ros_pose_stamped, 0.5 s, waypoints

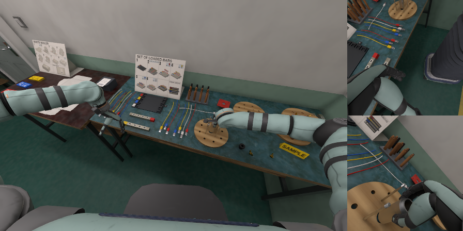R 503 -217 104, 2 -1 -100, 96 -26 2, 27, tips 13 18 105, 21 57 106, 6 59 105. L 360 310 190, -61 20 -77, -54 60 59, 81, tips 13 10 103, 20 -89 104, 6 -89 105. Base. Head 3 49. Camera 81 5 661, 65 3 -76, 5 -100 0
right_pose: {position: {x: 0.5033, y: -0.2171, z: 0.1037}, orientation: {x: 0.795, y: 0.607, z: 0.008, w: 0.009}}
right_gripper: {position: 0.0272}
right_thumb: {thumb_x: 0.0130, thumb_y: 0.0183, thumb_z: 0.1045}
right_index: {index_x: 0.0207, index_y: 0.0573, index_z: 0.1055}
right_middle: {middle_x: 0.0057, middle_y: 0.0589, middle_z: 0.1052}
left_pose: {position: {x: 0.3599, y: 0.3104, z: 0.1898}, orientation: {x: 0.382, y: -0.858, z: -0.230, w: 0.253}}
left_gripper: {position: 0.0806}
left_thumb: {thumb_x: 0.0131, thumb_y: 0.0100, thumb_z: 0.1034}
left_index: {index_x: 0.0197, index_y: -0.0892, index_z: 0.1043}
left_middle: {middle_x: 0.0056, middle_y: -0.0892, middle_z: 0.1052}
base: {forward: 0.0000, left: 0.0000, turn_left: 0.000}
head: {pan: 0.052, tilt: 0.848}

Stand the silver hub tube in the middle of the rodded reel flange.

right_pose: {position: {x: 0.4870, y: -0.2120, z: 0.0977}, orientation: {x: 0.789, y: 0.602, z: 0.075, w: 0.099}}
right_gripper: {position: 0.0130}
right_thumb: {thumb_x: 0.0150, thumb_y: 0.0283, thumb_z: 0.1025}
right_index: {index_x: 0.0187, index_y: 0.0514, index_z: 0.1045}
right_middle: {middle_x: 0.0054, middle_y: 0.0533, middle_z: 0.1034}
left_pose: {position: {x: 0.3591, y: 0.3102, z: 0.1903}, orientation: {x: 0.382, y: -0.858, z: -0.230, w: 0.253}}
left_thumb: {thumb_x: 0.0131, thumb_y: 0.0096, thumb_z: 0.1035}
left_index: {index_x: 0.0198, index_y: -0.0892, index_z: 0.1044}
left_middle: {middle_x: 0.0057, middle_y: -0.0894, middle_z: 0.1051}
